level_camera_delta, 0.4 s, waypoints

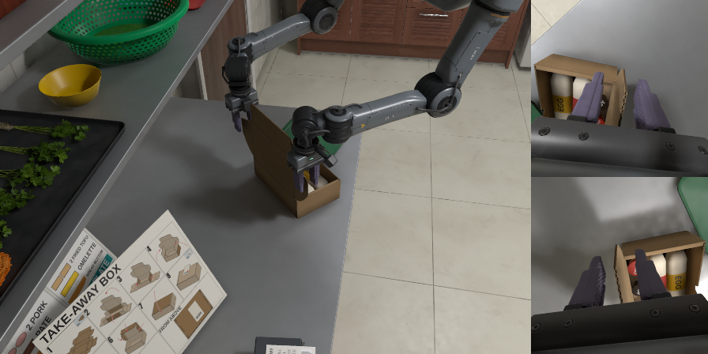R -117 966 1333, 2 100 2, 86 -2 52, 39. L 68 965 1040, 1 100 1, -84 2 -55, 40. Base. Camera 1155, -3 67 74, 100 5 0

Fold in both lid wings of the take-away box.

R500500500500500500461 L500500500500500500460 B499500500
